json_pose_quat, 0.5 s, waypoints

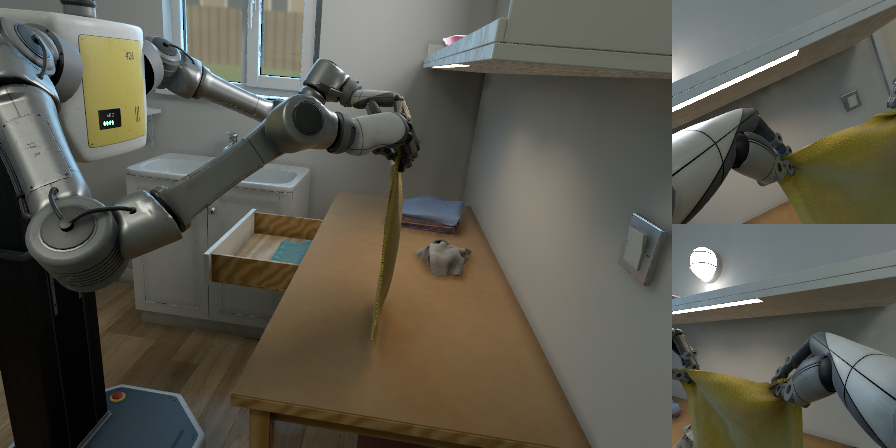R 743 -108 1215, 35 72 -60, 87 0 50, 0, tips 18 46 134, 27 58 136, 4 52 136, -11 46 129. L 742 103 1215, 49 -24 -84, -87 0 -50, 0, tips 17 -42 135, 26 -54 136, 4 -52 135, -11 -51 132. Base. Camera 729 -947 1363, -10 94 -33, 99 14 8
{"right": {"position": [0.743, -0.108, 1.215], "rotation": [0.096, -0.559, -0.699, -0.435], "gripper": 0.000, "thumb": [0.018, 0.046, 0.134], "index": [0.027, 0.058, 0.136], "middle": [0.004, 0.052, 0.136], "ring": [-0.011, 0.046, 0.129]}, "left": {"position": [0.742, 0.103, 1.215], "rotation": [0.098, -0.656, 0.700, -0.266], "gripper": 0.000, "thumb": [0.017, -0.042, 0.135], "index": [0.026, -0.054, 0.136], "middle": [0.004, -0.052, 0.135], "ring": [-0.011, -0.051, 0.132]}, "base": [0.000, 0.000, 0.000]}

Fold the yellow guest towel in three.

{"right": {"position": [0.694, -0.107, 1.180], "thumb": [0.022, 0.079, 0.117], "index": [0.020, 0.037, 0.126], "middle": [0.006, 0.041, 0.129], "ring": [-0.011, 0.047, 0.129]}, "left": {"position": [0.693, 0.103, 1.181], "rotation": [0.096, -0.657, 0.700, -0.262], "thumb": [0.022, -0.078, 0.118], "index": [0.020, -0.033, 0.126], "middle": [0.005, -0.043, 0.130], "ring": [-0.011, -0.052, 0.132]}, "base": [-0.001, 0.000, 0.000]}
